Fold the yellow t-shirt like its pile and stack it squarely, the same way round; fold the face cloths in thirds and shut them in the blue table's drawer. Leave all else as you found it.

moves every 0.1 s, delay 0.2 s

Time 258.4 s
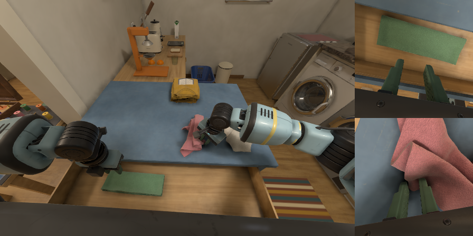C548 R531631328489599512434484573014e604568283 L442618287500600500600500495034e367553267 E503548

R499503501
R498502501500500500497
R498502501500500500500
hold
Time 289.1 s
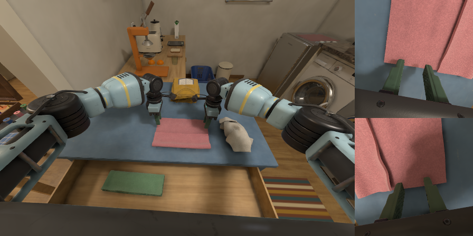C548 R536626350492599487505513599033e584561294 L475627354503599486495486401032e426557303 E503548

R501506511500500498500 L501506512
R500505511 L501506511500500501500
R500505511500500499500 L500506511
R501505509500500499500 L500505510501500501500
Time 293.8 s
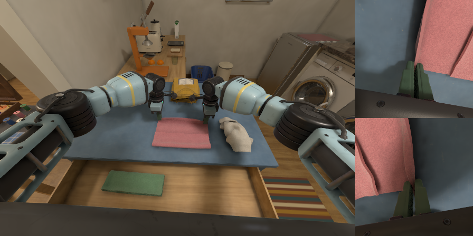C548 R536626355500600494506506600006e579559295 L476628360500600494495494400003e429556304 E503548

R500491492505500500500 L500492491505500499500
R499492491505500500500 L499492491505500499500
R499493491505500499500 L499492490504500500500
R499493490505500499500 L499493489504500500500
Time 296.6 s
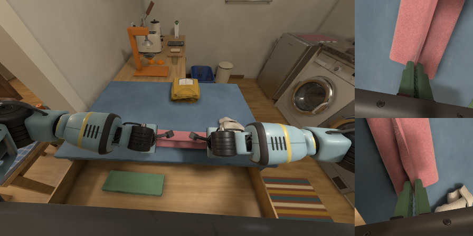C548 R534626325502585553505447585005e608563282 L474627328503585553496553415003e398557294 E503548

R499499500494500500500 L500499500494500500500
R500499499494500500506 L500499500494500500507
R500499499494500501500 L500500499494500501500
R500499499493500501500 L500499498493500501500
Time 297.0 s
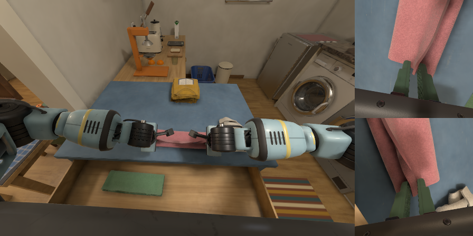C548 R534626325503588548505452588013e607561283 L474627328503588548496548412013e398556295 E503548

R500500495490500500500 L500500494490500500500
R499501491488500500504 L500500491488500500504
R499501489487500501500 L500500489487500500500
R499500488487500501500 L500501488487500501500
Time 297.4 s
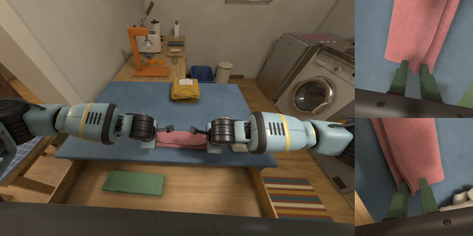C548 R534626324502593537505463593019e607560283 L474627327502593537496537407020e399554295 E503548

R500500487489500501500 L500500488489500501500
R499500487492500501503 L499500487492500500500
R499500487493500500500 L499500486493500500500
R499500486493500500500 L499501486493500501504
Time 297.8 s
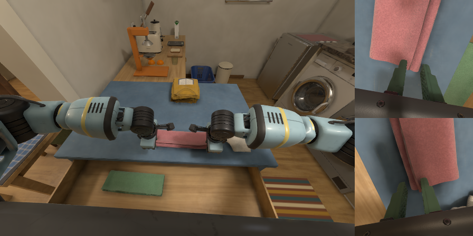C548 R534626318501598519505481598023e607559284 L473627322501598519495519402024e399553295 E503548

R499500487493500501500 L500500487493500501500e500497501
R500500488493501501504 L499499488493499500500
R502494493495506501500e502495500 L498494494495495499500
R503488500497511502503 L496489500497489498505
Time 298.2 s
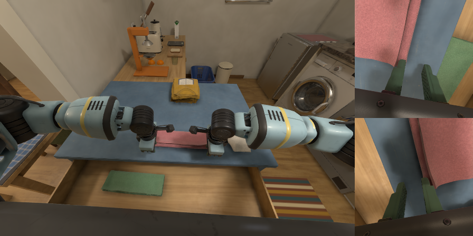C548 R534626312500600509505491599026e607560284 L473627316500600509495509400028e399553295 E503548

R504485503497513503500 L496485503497486497500
R504486504497513503500 L495486504497486497503
R504486504498513503500 L496486504497487498500
R504487504498514502500 L496486504497487498500
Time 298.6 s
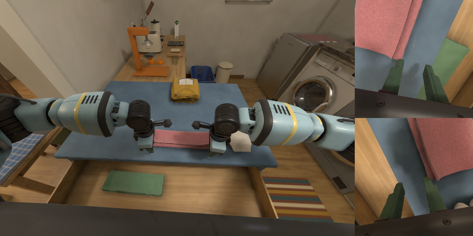C548 R535621311498600503519498598033e609557283 L472623315502600503509502400033e397552294 E503548

R503491504498515502500 L497490505498485498500
R502496505498516502503 L498496505498484498500
R502499506498516502500 L499499506498484498500
R501499507498516502500 L500499507498484498500e499498500
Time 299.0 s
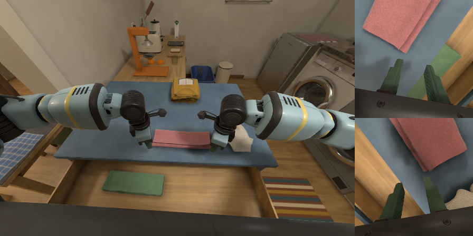C548 R536616313494600500540502592033e611556282 L470617317505600500530498405036e394550293 E503548

R501499506498516501500 L500499506498484499500
R502499506498516501500e501498500 L499498506498484499500
R502498506498516502500e501497499 L499498506498484498500
R501498506498516502500 L499499506498484498500
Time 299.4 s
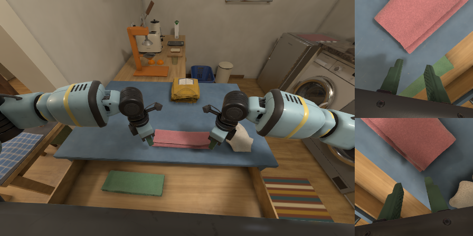C548 R537615315492600499561506579036e611557281 L470617319508600498553494415036e394550293 E503548

R501498506498516502500 L499499506498484498500
R502499506498516502503 L499499506498484498503
R502499507499516501500 L499498506498484499500
R501499506499516501500 L500498506498484499500
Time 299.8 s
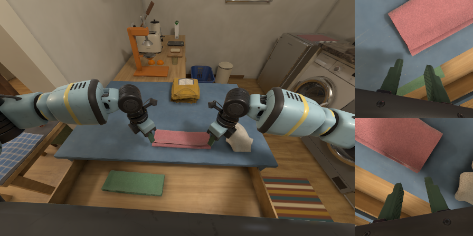C548 R537615318489599498577510564036e611557281 L469616322511599497570491429036e393550292 E503548

R501498506498516502500 L500499506498484498500
R502498507498516502500 L499499507498484498500
R502498507498516502500 L499499507498484498500
R502499506498516502500 L499498506498484499500
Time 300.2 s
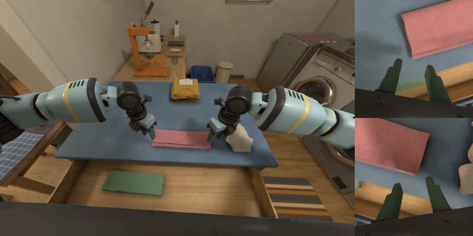C548 R538614321486599499591514540039e612558280 L469616325514599497586486452039e392551292 E503548

R502499506498516501500e501498500 L499498506498484499500
R501498507498516501500e501497500 L500498506498484498500
R501498507499516502500e501499500 L499499506498484498500
R501499506499515502500 L499499506498485499500e499497500
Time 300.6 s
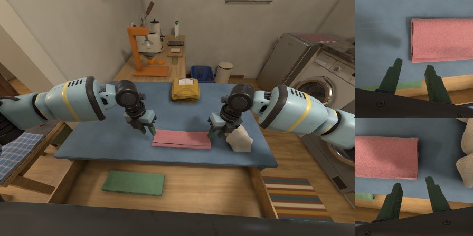C548 R539613324483599499597517515039e612558280 L469615328517599498595483475039e392552292 E503548

R501499503499509501500 L500499504499491499500
hold
hold
hold
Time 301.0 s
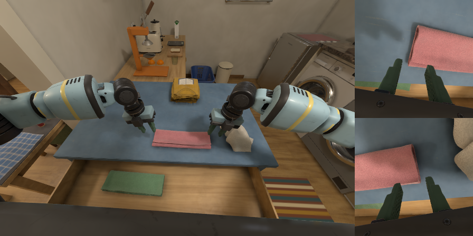C548 R539612326481598501598519496039e613557280 L468614330519598499598481494039e392551291 E503548

R497508502 L502508501
R495516504 L505516503
R494519504 L507519503
R494518504 L508518503
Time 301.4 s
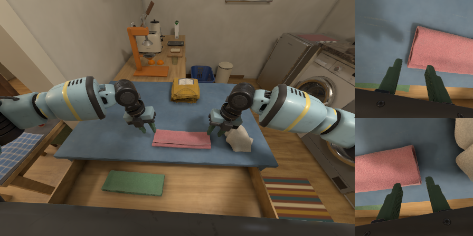C548 R539615327481598501598519495039e612558280 L469617330519598499598481495039e392552292 E503548

R493518504 L507519503
R493517504 L506518503
R496514502 L504514502
R499509501 L502509501
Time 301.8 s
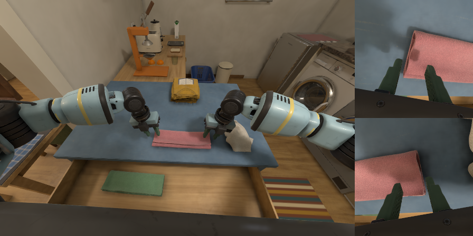C548 R536623329481598501598519495039e609562282 L472625332519598499598481495039e396556293 E503548

R499507500 L501508500
R499508499 L501508499
R499508500 L501508500
R499508500 L501507500
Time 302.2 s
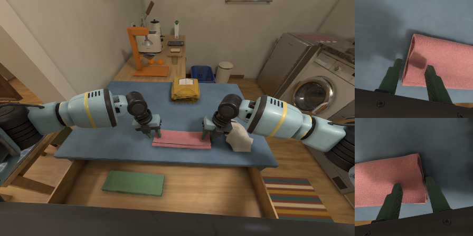C548 R535627329481598501598519495039e607564282 L473629332519598499598481495039e397559293 E503548

R499508500 L500508500
R500508500 L500508500
hold
R500502500500500500496 L500502500500500500497
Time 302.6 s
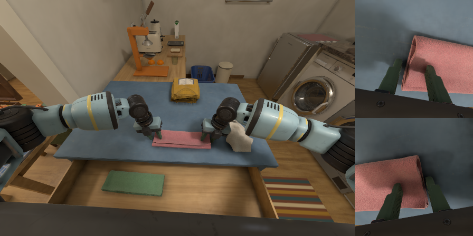C548 R534630329481598501598519495039e606566282 L473633332519598499598481495039e398561293 E503548

R499501500500500501500 L501502500500500499500e500498500
R498501500500500502495 L502502500500500498495
R498501500500500503500 L502502500499500497500
R499502500500500503496 L501502500499500496496
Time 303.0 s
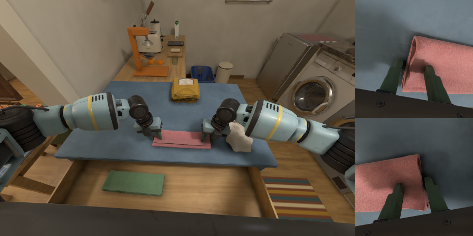C548 R534631329479598501598521495032e606567282 L474633332520598500598480495032e398561294 E503548

R499501500500500503500 L502502500500500496500
R499501500500500503496 L502502500500500497495
R498501500500500504500 L503502500500500497500
R499501500500500503494 L503502500500500496494
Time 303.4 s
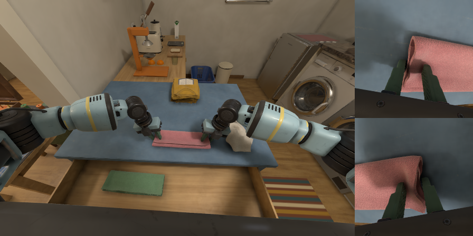C548 R533631329474597502597526495024e607568281 L474633332526597499597474495024e397562293 E503548

R499501500500500502500 L503502500
R499501500500500501495 L501501500500500498494
R498501500500500501500 L502502500
R499501500500500501494 L501502500500500499493
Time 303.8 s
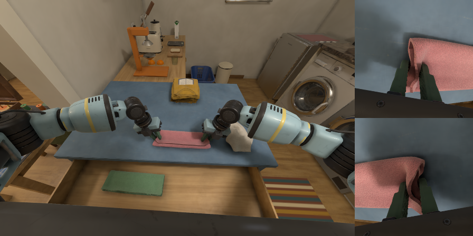C548 R532631329470595502595530495016e609569280 L476633332530595499595470495016e396563292 E503548

R499501500500500501500 L502501500
R499502500500500501493 L501501500499499499494
R498501501500500502500 L502501500
R498502500499500501494 L502502500500500499494
